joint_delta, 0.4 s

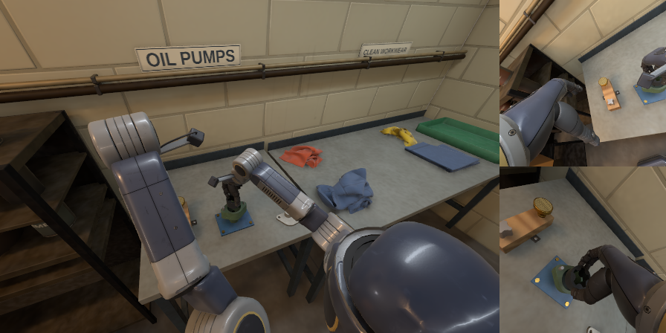R joints 49 52 -60 90 36 -84 21, 560 -278 132, -10 0 -99, 99 -4 -10, 46, tips 16 14 124, 24 75 126, 6 76 125, -10 42 57, -22 41 52. L joints -68 76 42 86 -65 -97 -1, 500 -54 332, 0 0 -100, -100 0 0, 96, tips 15 12 123, 21 -106 124, 4 -106 125, -13 -107 122, -28 -104 102. Torso joints 611. Base. Camera 106 -50 666, 66 -45 -60, -56 -83 0

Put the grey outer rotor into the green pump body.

R500493497497496506498486t502527494i498484497m500488497r500501499l500501499 L500500500501500500500500 B500500500
